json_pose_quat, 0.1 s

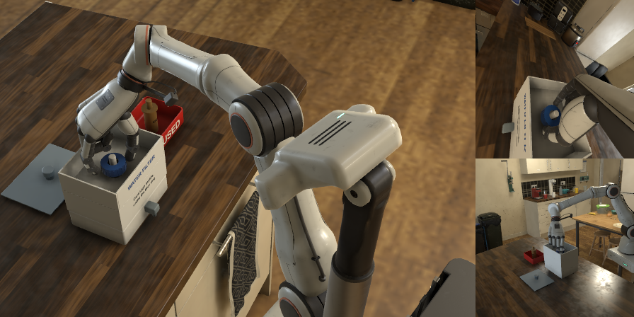R 644 -38 158, 1 -1 -100, 35 94 -1, 38, tips 21 25 177, 21 108 178, 9 62 105, -14 57 94, -30 56 84. Base. Camera -265 636 1279, 44 -55 -71, -78 -63 0
{"arm": {"position": [0.644, -0.038, 0.158], "rotation": [0.008, 0.178, 0.984, -0.005], "gripper": 0.038, "thumb": [0.021, 0.025, 0.177], "index": [0.021, 0.108, 0.178], "middle": [0.009, 0.062, 0.105], "ring": [-0.014, 0.057, 0.094], "little": [-0.030, 0.056, 0.084]}, "base": [0.000, 0.000, 0.000]}

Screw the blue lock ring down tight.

{"arm": {"position": [0.644, -0.039, 0.156], "rotation": [-0.002, -0.022, 1.000, -0.001], "gripper": 0.033, "thumb": [0.021, 0.031, 0.176], "index": [0.021, 0.103, 0.177], "ring": [-0.014, 0.057, 0.093]}}
